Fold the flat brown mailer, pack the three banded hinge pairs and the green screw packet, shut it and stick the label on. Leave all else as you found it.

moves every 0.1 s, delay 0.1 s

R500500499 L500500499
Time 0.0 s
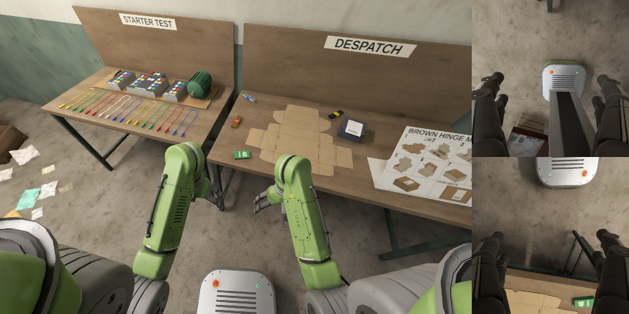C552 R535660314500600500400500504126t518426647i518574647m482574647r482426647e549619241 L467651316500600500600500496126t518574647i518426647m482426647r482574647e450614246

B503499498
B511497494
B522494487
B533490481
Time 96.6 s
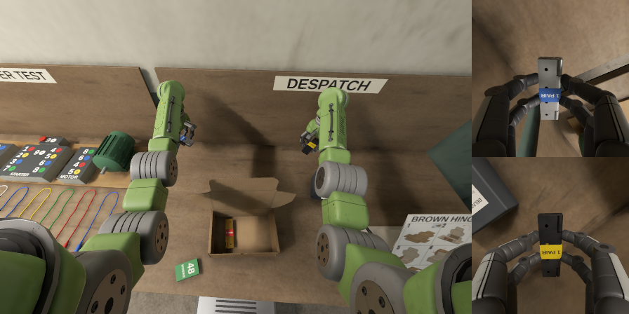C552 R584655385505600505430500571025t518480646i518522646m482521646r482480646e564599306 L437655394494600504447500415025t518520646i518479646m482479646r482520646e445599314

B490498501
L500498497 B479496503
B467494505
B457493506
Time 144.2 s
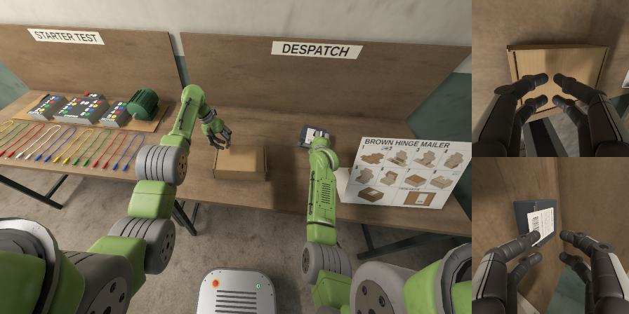C552 R592652391531547583517412544026t518479647i518521647m482521646r482479647e554631264 L485652385541591495591459494006t518511647i518489646m482489647r482511647e455589311

hold
L499499499
L498499499
hold
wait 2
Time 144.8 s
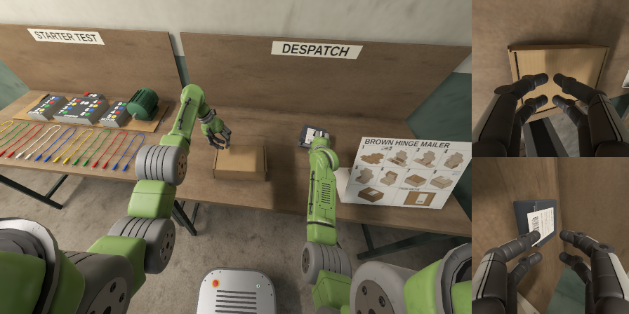C552 R592652390531547583517412544026t518479647i518521647m482521646r482479647e554631264 L485652385541591495591459494006t518511647i518489646m482489647r482511647e454589311

R500517502e501496503
R502533505
R504539511
R507534518
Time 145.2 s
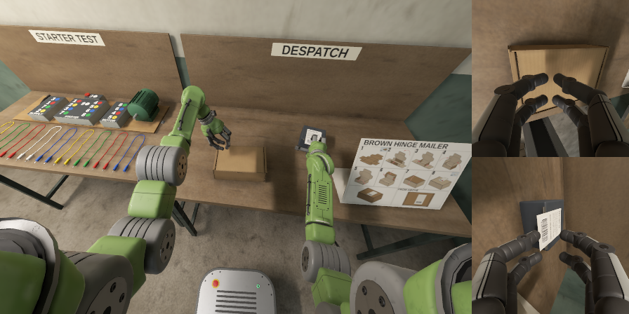C552 R593662393531547582517412544026t518479647i518521647m482521646r482479647e554631265 L485654385541591495591459494006t518511647i518489646m482489647r482511647e454590312

R508521522
R508509520
R505501512
hold
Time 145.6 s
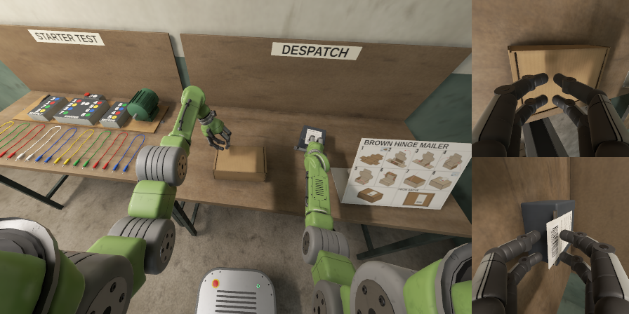C552 R596671401531547583517412544026t518479647i518521647m482521646r482479647e557631274 L485654385541591495591459494006t518511647i518489646m482489647r482511647e454590311

hold
hold
R500499499500500499500
hold
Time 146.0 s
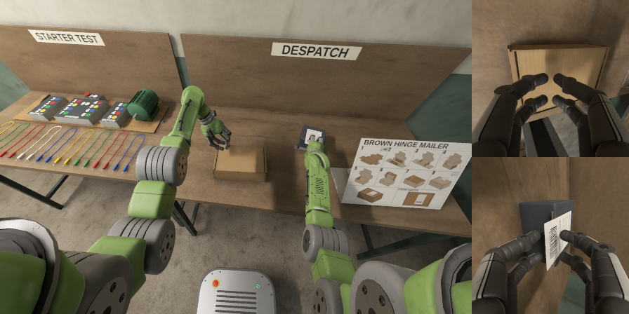C552 R596670402531547583517412544026t518479647i518521647m482521646r482479647e557631275 L485654385541591495591459494006t518511647i518489646m482489647r482511647e454590311

Rt500505500i500495500m500496500r500505500 Lt500495500i500504500m500505500r500494500
R499499499
Rt500505500i500495500m500496500r500505500 Lt500494500i500504500m500505500r500494500
Rt500505500i500494500m500496500r500505500 Lt500496500i500505500m500504500
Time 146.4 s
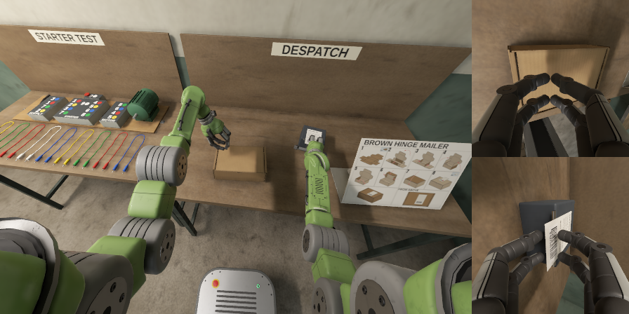C552 R596671401532547582516412544018t518483647i518517647m482518646r482483647e557631275 L485654385541591495591459494000t518507647i518492646m482492647r482507647e454590311

Rt500505500i500495500m500496500r500505500 Lt500496498i500505498m500506497r500493497
Rt500505500i500494500m500496500r500505500 Lt500493497i500510496m500511496r500489495
Rt500505500i500494500m500496500r500505500 Lt500495498i500506497m500507497r500493497
Rt500505500i500494500m500496500r500505500 Li500506498r500493497
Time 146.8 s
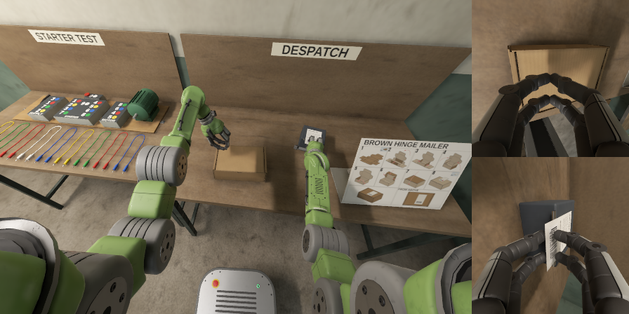C552 R596671401532547582516412544007t518489647i518512647m482514646r482488647e557631275 L485654385541591495591459494000t518505647i518493647m482494647r482506647e454590311

Rt500505500i500494500m500496500r500505500
Rt500505500i500499500m500496501r500506500 Lt500496498r500494497
Rt500500499m500496500 Li500505497m500506497
Ri500499499m500495500 Lm500505497
